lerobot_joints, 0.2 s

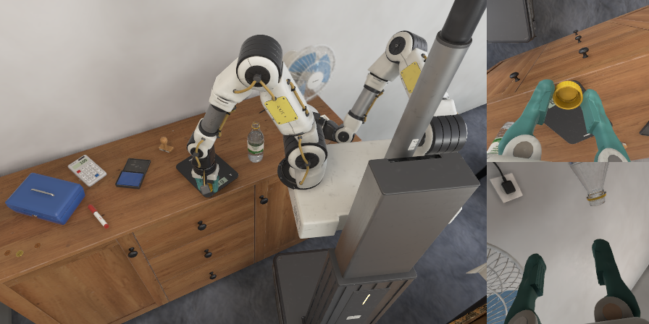R joints 1 63 32 129 -40 -77 -24, 363 143 1005, 51 86 0, -86 50 4, 51. L joints 85 19 8 138 -7 24 -86, 125 449 967, 0 0 -100, 27 96 0, 29. Torso joints 738. Camera -539 383 1839, 65 -5 -76, -10 -99 -2
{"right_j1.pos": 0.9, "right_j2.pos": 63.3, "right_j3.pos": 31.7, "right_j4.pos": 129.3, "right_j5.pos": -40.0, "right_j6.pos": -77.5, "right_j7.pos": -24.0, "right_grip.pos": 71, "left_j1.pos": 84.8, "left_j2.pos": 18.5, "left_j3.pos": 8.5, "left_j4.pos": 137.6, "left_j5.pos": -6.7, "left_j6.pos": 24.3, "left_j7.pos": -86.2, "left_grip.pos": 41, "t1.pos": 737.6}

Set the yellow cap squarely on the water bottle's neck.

{"right_j1.pos": 6.5, "right_j2.pos": 66.5, "right_j3.pos": 36.0, "right_j4.pos": 129.4, "right_j5.pos": -42.3, "right_j6.pos": -74.1, "right_j7.pos": -5.6, "right_grip.pos": 71, "left_j1.pos": 79.1, "left_j2.pos": 12.8, "left_j3.pos": 11.8, "left_j4.pos": 138.7, "left_j5.pos": -4.8, "left_j6.pos": 28.9, "left_j7.pos": -80.9, "left_grip.pos": 37, "t1.pos": 737.5}
